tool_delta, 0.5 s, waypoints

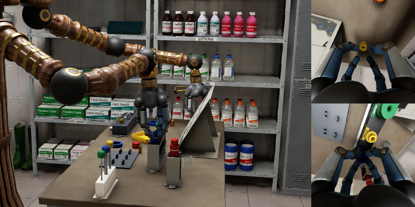R 2 460 1624, 11 99 2, 85 -9 -52, 25, tips 0 -21 177, 22 1 177, 0 24 177, -22 1 177. L 231 541 2238, 10 99 -4, -75 10 66, 39, tips 0 29 179, 29 0 179, 0 -30 179, -29 0 179. Base. Camera 601, 0 21 98, 100 -1 0

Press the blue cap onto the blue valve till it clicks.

R500500500502498500505t500497500i503500500m500503500r498500500 L503505537500500500499t500500500i500500500m500500500r500500500 B500499500
